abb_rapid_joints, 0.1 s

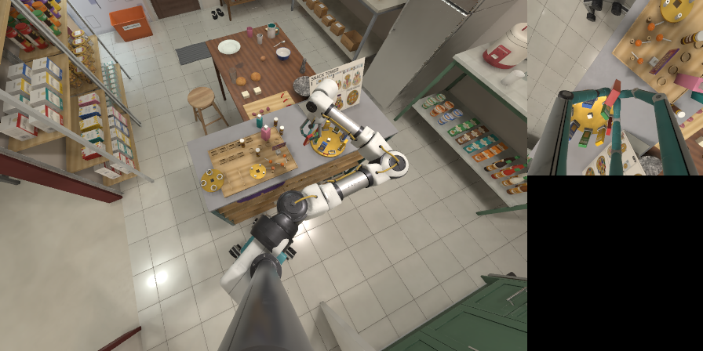R joints 85 121 -73 121 100 -100 18, 197 -640 219, -3 3 -100, 95 -30 -4, 12, tips 0 -16 199, 7 8 197, -6 8 197. Torso joints 401. Base. Head -50 68. Camera 22 -56 1041, 24 -28 -93, -76 -65 0
MoveAbsJ [85.4,121.2,-73.3,120.7,100.0,-100.4,18.2], vmax, fine, tool0;
g_MoveTo 11.6;
Set_thumb [0.0,-16.1,199.1];
Set_index [6.9,7.7,196.9];
Set_middle [-6.3,7.9,196.9];
Set_torso [400.9];
Set_base [0.0,0.0,0.0];
Set_head [-49.6,67.9];

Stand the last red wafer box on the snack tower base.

MoveAbsJ [82.2,126.0,-73.4,115.1,99.4,-98.6,17.2], vmax, fine, tool0;
g_MoveTo 0.0;
Set_thumb [0.0,-4.6,195.5];
Set_index [2.2,0.7,194.1];
Set_middle [-0.9,0.6,194.1];
Set_torso [402.2];
Set_base [0.0,0.1,0.0];
Set_head [-49.5,67.9];
